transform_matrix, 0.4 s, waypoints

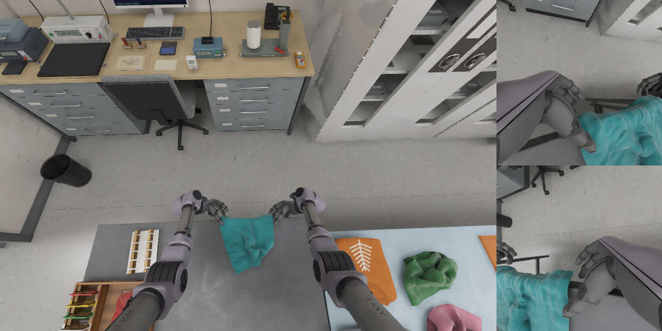R 377 -128 777, -51 76 -40, 62 0 -79, 63, tips 11 -9 123, 24 80 125, 5 57 125, -11 40 66, -27 37 59. L 390 110 783, -52 -70 -50, -74 7 67, 63, tips 11 10 123, 23 -80 126, 5 -57 125, -11 -40 66, -27 -37 59. Base. Camera 220 -2 1731, 41 -1 -91, -3 -100 0
right matrix: 0.598 0.618 -0.510 0.377 0.648 0.001 0.761 -0.128 0.471 -0.786 -0.400 0.777; gripper: 0.063; thumb: 0.011 -0.009 0.123; index: 0.024 0.080 0.125; middle: 0.005 0.057 0.125; ring: -0.011 0.040 0.066; little: -0.027 0.037 0.059
left matrix: 0.432 -0.740 -0.516 0.390 -0.714 0.069 -0.697 0.110 0.552 0.669 -0.498 0.783; gripper: 0.063; thumb: 0.011 0.010 0.123; index: 0.023 -0.080 0.126; middle: 0.005 -0.057 0.125; ring: -0.011 -0.040 0.066; little: -0.027 -0.037 0.059
base: 0.000 0.000 0.000

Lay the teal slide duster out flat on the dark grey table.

right matrix: 0.600 0.617 -0.510 0.375 0.647 0.001 0.763 -0.105 0.470 -0.787 -0.399 0.779; gripper: 0.062; thumb: 0.011 -0.009 0.124; ring: -0.012 0.040 0.065
left matrix: 0.622 -0.615 -0.485 0.378 -0.615 -0.001 -0.788 0.114 0.484 0.789 -0.379 0.782; thumb: 0.011 0.010 0.124; middle: 0.005 -0.057 0.126; ring: -0.012 -0.040 0.065; little: -0.027 -0.037 0.058
